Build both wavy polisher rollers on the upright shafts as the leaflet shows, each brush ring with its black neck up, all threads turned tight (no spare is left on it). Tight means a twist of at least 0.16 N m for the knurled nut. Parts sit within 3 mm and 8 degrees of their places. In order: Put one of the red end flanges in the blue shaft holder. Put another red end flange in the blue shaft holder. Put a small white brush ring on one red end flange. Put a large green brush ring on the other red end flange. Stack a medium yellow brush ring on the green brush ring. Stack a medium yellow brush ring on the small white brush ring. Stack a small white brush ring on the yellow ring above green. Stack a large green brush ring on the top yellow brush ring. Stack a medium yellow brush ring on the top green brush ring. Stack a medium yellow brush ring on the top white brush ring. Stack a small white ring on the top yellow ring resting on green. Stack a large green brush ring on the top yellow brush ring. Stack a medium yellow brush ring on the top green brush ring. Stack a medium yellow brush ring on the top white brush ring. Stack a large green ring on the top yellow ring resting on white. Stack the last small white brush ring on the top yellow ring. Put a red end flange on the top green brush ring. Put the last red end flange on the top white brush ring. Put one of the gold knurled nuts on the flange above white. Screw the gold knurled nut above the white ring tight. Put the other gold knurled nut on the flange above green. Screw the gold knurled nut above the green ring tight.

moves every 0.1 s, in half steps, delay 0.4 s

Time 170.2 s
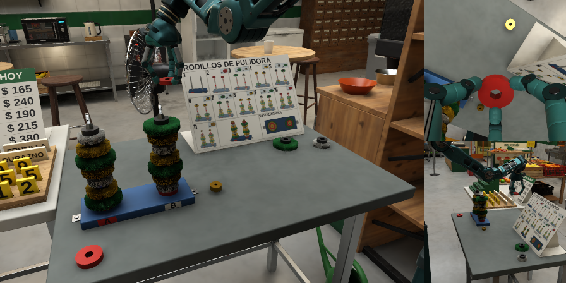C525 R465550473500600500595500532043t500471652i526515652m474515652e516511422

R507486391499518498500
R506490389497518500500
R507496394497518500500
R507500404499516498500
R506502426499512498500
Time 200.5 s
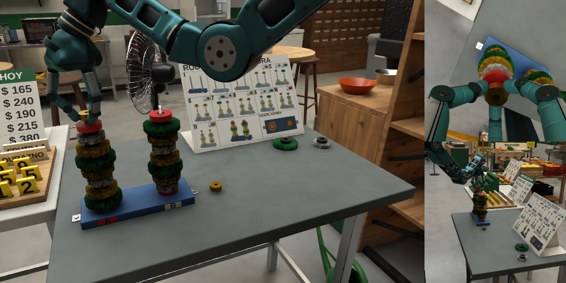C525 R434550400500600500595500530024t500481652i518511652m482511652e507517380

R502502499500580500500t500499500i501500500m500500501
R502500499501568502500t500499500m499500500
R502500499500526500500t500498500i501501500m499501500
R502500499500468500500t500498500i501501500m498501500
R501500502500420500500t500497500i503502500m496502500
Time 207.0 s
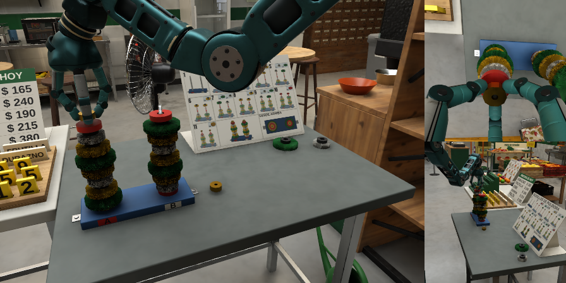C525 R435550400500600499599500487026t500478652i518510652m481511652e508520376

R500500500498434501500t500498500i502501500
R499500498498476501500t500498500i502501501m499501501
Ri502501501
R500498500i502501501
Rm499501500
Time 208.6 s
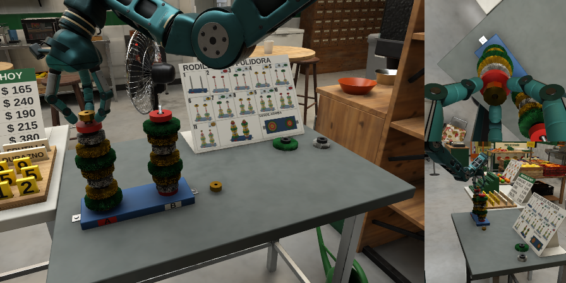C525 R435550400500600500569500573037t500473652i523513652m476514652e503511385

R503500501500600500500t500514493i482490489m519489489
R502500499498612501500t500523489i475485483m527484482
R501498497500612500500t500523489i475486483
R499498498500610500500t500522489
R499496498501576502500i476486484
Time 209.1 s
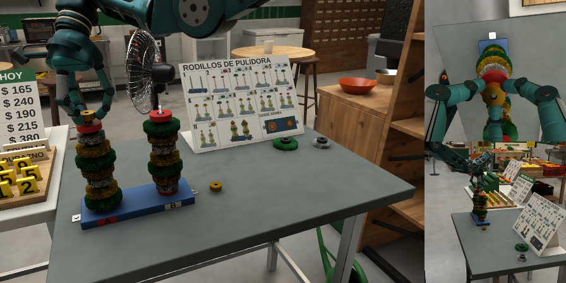C525 R434550400500600501534499594028t500476652i517510652m480511653e499503387

R497496499
R497496499501506502500t500520490i477487485m524486484
R497496499
Rt500521490i476486484m526485483
R497496499500500500500t500518491i479488487m523487486
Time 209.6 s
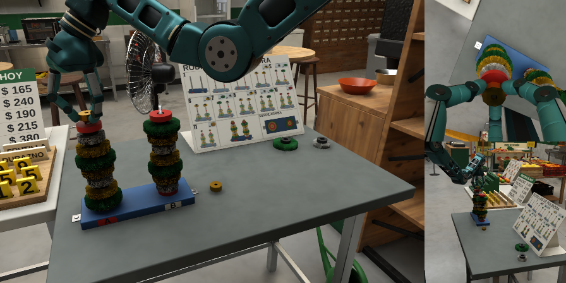C525 R435550400500600500596500529024t500478651i516509651m482511651e507518380

R497496499500536500500t500508497i491495495m510494495
R497496499499578498500t500499500i500500501m499500500
R497496499500566500500t500499500i501501500
R497498499t500498500i501501500m499501500
R500502500502468499500t500498500i501500499m499501500
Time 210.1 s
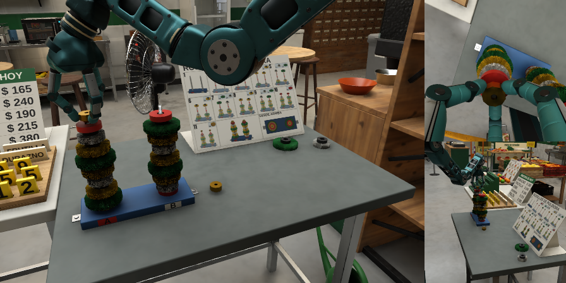C525 R435550400500600500597500525025t500478651i516509651m482511651e508518380

R500502500501418497500t500498500
R501500502500392500500t500500499i500500499
R499500503498390501500
R500500500498426501500t500501500
R499498498498470501500t500499501i502501500m499501500
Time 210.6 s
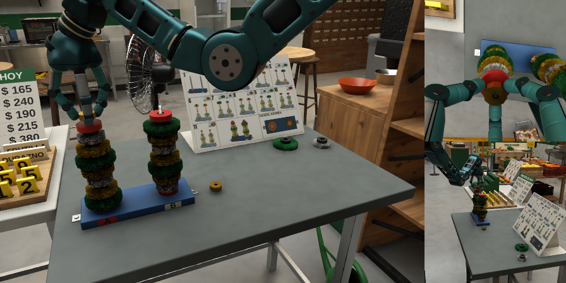C525 R434550400500600500600500496030t500475652i519511652m479512652e508520377

Ri503502501
Rt500498501m498501500
R501500502i503502501
hold
R501500502500484500500t500504500i497498500m503498500
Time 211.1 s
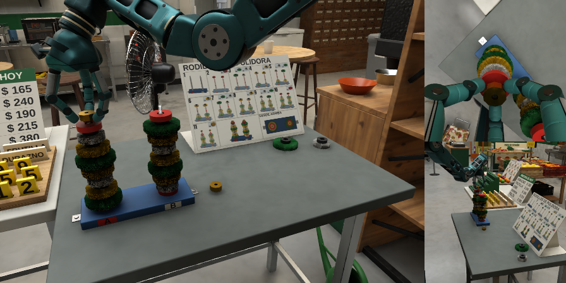C525 R434550400500600500577500564032t500475652i520512651m478512652e505513384

R500500500502440499500
R500500500502404499500t500505500i496498500
R498500501500394500500t500504500i496498500m504498500
R498500501498420501500t500502499i498499499m502499499
R500500500500498500500t500511495i487493494m513493494
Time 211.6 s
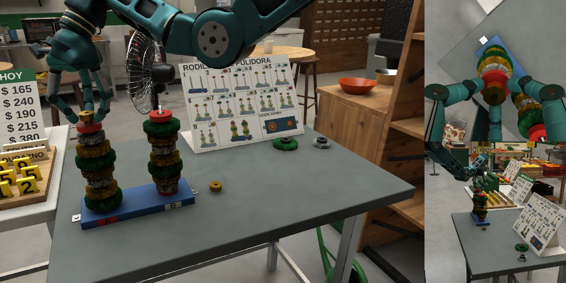C525 R435550400500600500570500571033t500475652i522513652m478513652e504513384

R503498501500572500500t500516492i481489489m521488488
R503498501500606500500t500517492i481489489m522487487
R503498501500612500500t500518491i480488487m523486486
R502498499500614500500t500520489i477487485m526485483
R502498499499604503500t500521489i476486484m527484482
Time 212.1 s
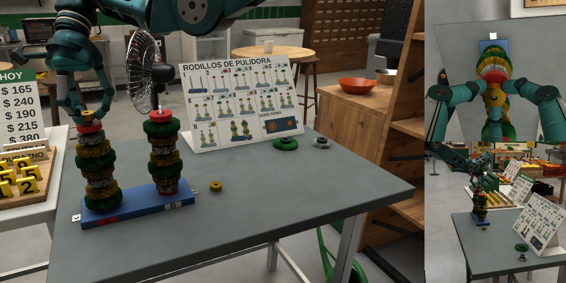C525 R434550400500600501522499597026t500478652i517510651m480511652e497500388

R501496497499564503500
hold
hold
R501496497503508501500t500519490i478487486m526485483
R501498497502546499500t500509496i489494494m513492493
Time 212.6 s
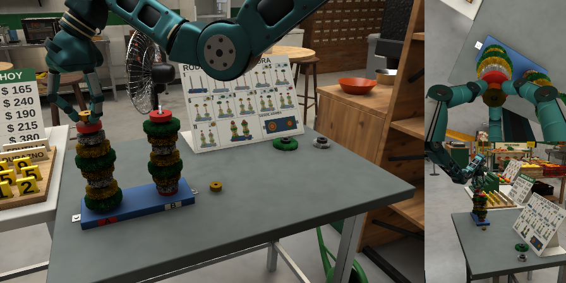C525 R434550400500600500595500530024t500480651i516509651m481511651e507517381

R501496497500580500500t500499500i500500501m500500501
R499496498501562502500i501500500m499500500
R499498498501516502500t500499500i501501500m499501500
R499500498500456500500t500498500i501500499m499501499
R500502500499412498500t500497500i501501499m498501500
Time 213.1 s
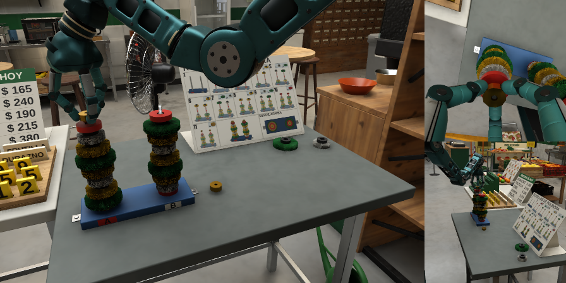C525 R435550400501600500600499504024t500479651i516510651m481511652e508519379

R501500502500392500500m498501500
R501498502500396500500
R498498501498434501500i502501500
R497500499498476501500
R500500500t500499500i502501501m499501500
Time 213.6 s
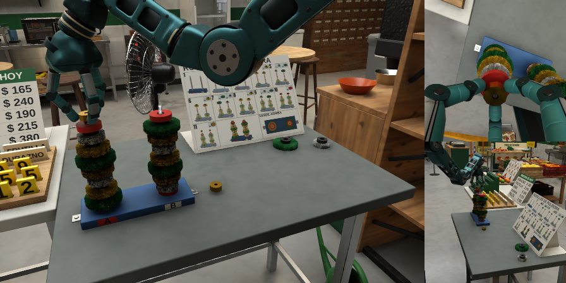C525 R435550400501600500596499528031t500476652i520511651m479512652e507518379

Ri502501501
Rt500498501i502501501
hold
R501500502500476500500t500503501i497498501m503498501
R500500500500430500500t500505500
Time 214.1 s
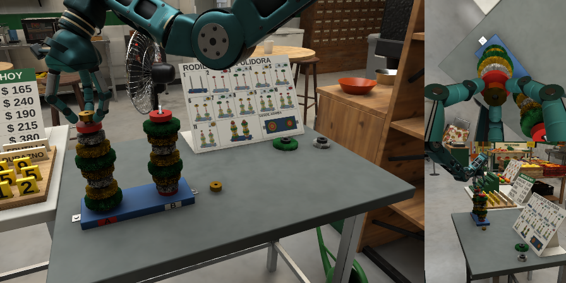C525 R434550400500600500577500564034t500475652i521512651m478513652e504513384

R500500500500400500500t500505500i496498500m504498500
R498500501500394500500
R500500500500434500500t500508497i490494495m510494495
R500498500500516500500t500516492i480489489m520488489
R503500501500582500500t500523487i472484481m529483481
R503498501500608500500t500522488i474485483m528484482
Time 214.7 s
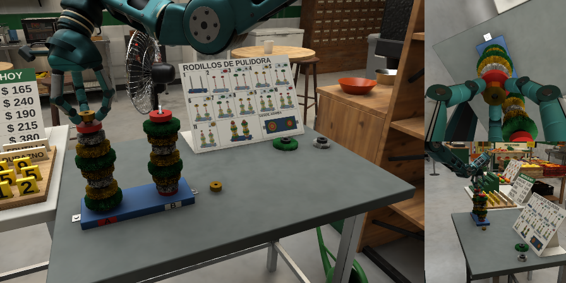C525 R435550400500600500544500590030t500477653i520512653m479512653e500505387

R502498499500612500500
R502498499501612502500
R502496499499596503500
R501496497499554503500
hold
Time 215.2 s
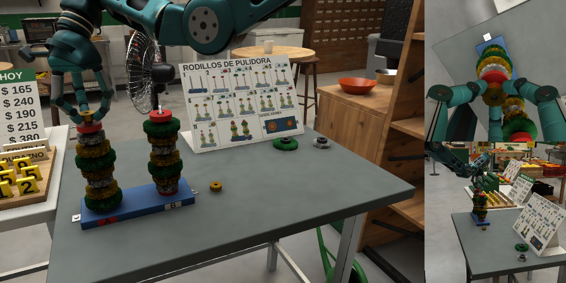C525 R434550400501600500561499579024t500479652i517510651m482510652e502509386

hold
R499498498502546499500t500518491i478488486m524486485
R499498498502584499500t500508497i490494495m511494495
R499496498501564502500t500499500i500500501m500500501
R499498498501514502500t500499500i501500500m499500500
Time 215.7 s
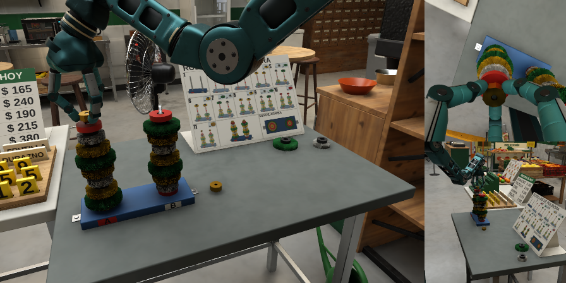C525 R435550400500600499597500526024t500480651i517510651m482511652e507518380

R499500498502456499500t500498500i501501500m499501500
R500500500502412499500t500498499i501501499m498501499
R500500500500392500500t500497499i502501499m497502499
R499500503498396501500
R498498501498434501500t500499500
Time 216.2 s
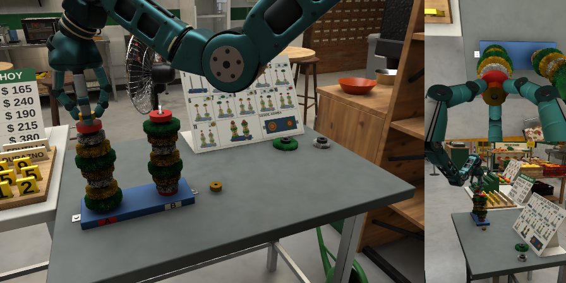C525 R435550400500600500599500488028t500478652i519511652m480511653e508520376

R500498500498474501500i502501500
Rt500499501i502501501m499500501
Ri502501501
Rt500498501i502501501
hold
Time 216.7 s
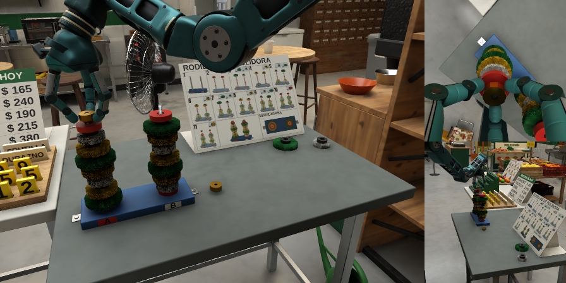C525 R434550400499600500579500562034t500474651i521512651m477513651e505514383

R501500502500476500500t500504500i496498500m504498500
R501500502502432499500i496498500
R498500501502402499500t500505500m504498500
R498500501499394498500t500499500i496498500m504498500
R500500500497432499500t500506497i492496496m508495496
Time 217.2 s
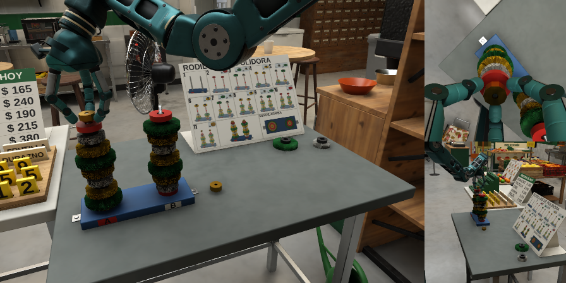C525 R434550400500600500577500564037t500473652i523513652m477514652e505513384

R500498500498516501500t500515493i482490490m518489490
R502500499500582500500t500523489i474485482m527485482
R502498499500608500500
R501498497500612500500
R499498498501612502500i476486484
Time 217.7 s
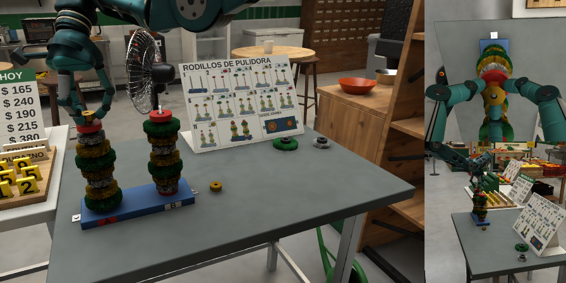C525 R434550400500600500516500599028t500476652i518511652m481511652e496498388

R499498498501596502500t500521489
R496496497501552502500
hold
hold
R497498499502546499500t500518491i479488487m522487486
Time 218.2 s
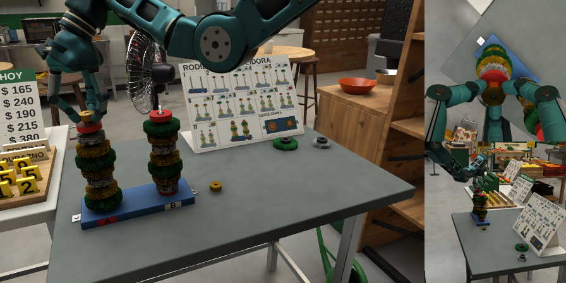C525 R435550400501600500588500548024t500478651i516509651m483510651e506516382

R497498499502584499500t500508497i491495496m510494496
R497496499501564502500t500499500i501500500m500500501
R496498500500516500500t500499500m499500500
R496500500502456499500t500498499i501500499m499501499
R498500501502410499500t500498500i501500499m499501499
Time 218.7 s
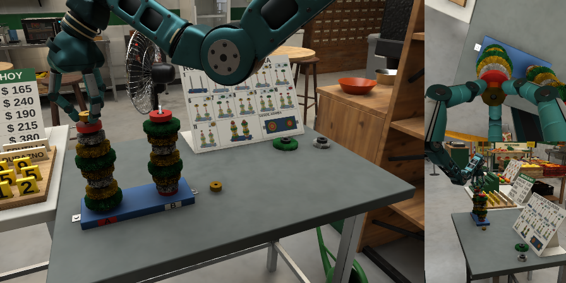C525 R435550400500600500599500514024t500478651i516509651m483510651e508519379

R500500500499390498500m499501499
R498500501500396500500
R500500500498432501500
hold
hold
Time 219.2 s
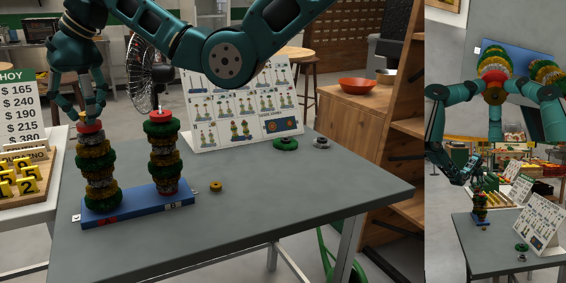C525 R435550400500600501598500518030t500476651i519511651m480511652e508519379

R500498500500500500500
R500498500500492500500t500501501i503502502m500500501
R500500500500454500500t500503501m502499501
R501500502500414500500
R499500503500396500500t500505500m503498500
